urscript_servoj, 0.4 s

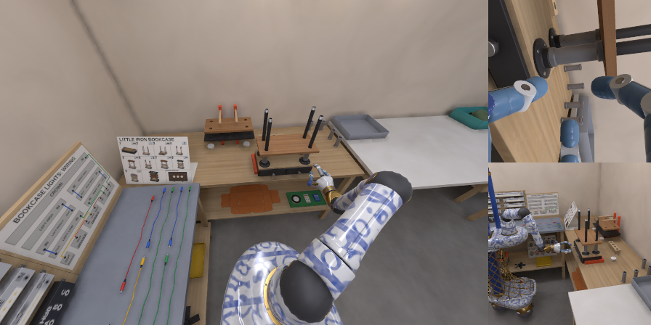R joints 58 67 12 100 -54 -66 45, 598 -330 908, 99 -2 -13, 9 -65 76, 44, tips 0 -30 147, 26 15 147, -26 15 146. Torso joints 583. Base. Head -6 46. Camera 20 143 1609, 69 -7 -72, -10 -100 0
servoj([1.0093, 1.1653, 0.2015, 1.7496, -0.9508, -1.1503, 0.7809])
rq_move(177)
set_thumb([0.000, -0.030, 0.147])
set_index([0.026, 0.015, 0.147])
set_middle([-0.026, 0.015, 0.146])
set_torso([0.583])
set_base([0.000, 0.000, 0.0000])
set_head([-0.1000, 0.7975])

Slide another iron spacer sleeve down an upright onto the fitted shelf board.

servoj([1.0869, 1.2449, 0.1969, 1.6187, -1.0688, -1.0801, 1.1370])
rq_move(175)
set_middle([-0.025, 0.016, 0.146])
